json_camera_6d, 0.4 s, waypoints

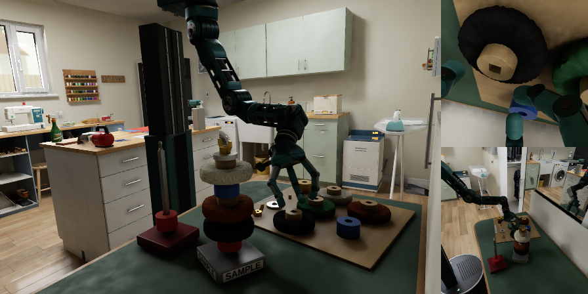R 211 132 734, 24 91 -33, 92 -12 36, 48, tips 0 -61 152, 7 4 152, -24 14 152. Base. Camera 352, -5 -98 -18
{"arm": {"position": [0.211, 0.132, 0.734], "rotation": [-0.293, 0.394, 0.871, 0.924, -0.116, 0.363], "gripper": 0.048, "thumb": [0.000, -0.061, 0.152], "index": [0.007, 0.004, 0.152], "middle": [-0.024, 0.014, 0.152]}, "base": [0.000, 0.000, 0.000]}

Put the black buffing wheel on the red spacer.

{"arm": {"position": [0.209, 0.160, 0.731], "rotation": [-0.293, 0.393, 0.871, 0.924, -0.116, 0.364], "gripper": 0.048, "thumb": [0.000, -0.061, 0.152], "index": [0.007, 0.004, 0.153], "middle": [-0.024, 0.014, 0.153]}, "base": [0.000, 0.000, 0.000]}
